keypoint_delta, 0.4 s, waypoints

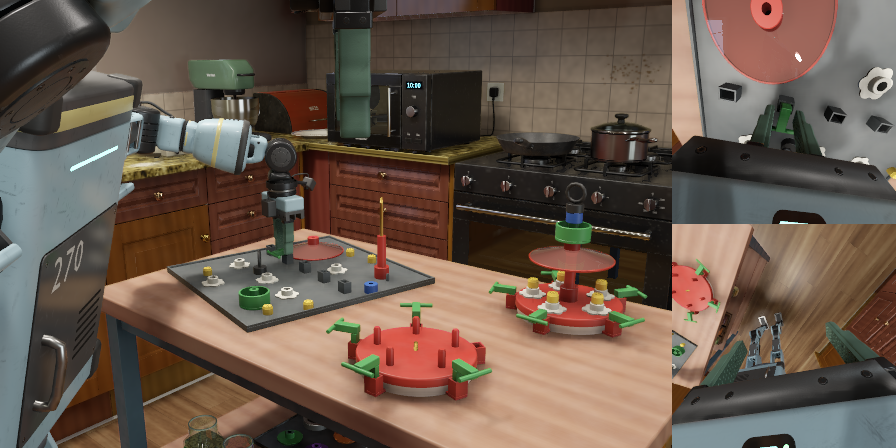R 11 48 530, 0 100 0, 2 0 -100, 110. L -125 425 1436, 0 100 0, 55 0 -83, 27. Base. Camera 473, 0 25 97, 100 2 0

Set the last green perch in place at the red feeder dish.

R500500500 L500502499485500523515500478 B500500500
